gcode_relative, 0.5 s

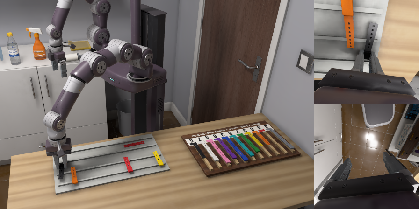R 308 -202 178, 0 0 -100, 0 100 0, 94. L 572 318 25, 1 0 -100, 88 -48 1, 20. Base. Camera 933 1305 950, -57 -63 -53, -76 65 3

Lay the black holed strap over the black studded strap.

T2 G91 G1 X-3.9 Y2.5 Z22.1 A0.0 B0.0 C1.5 S0.0
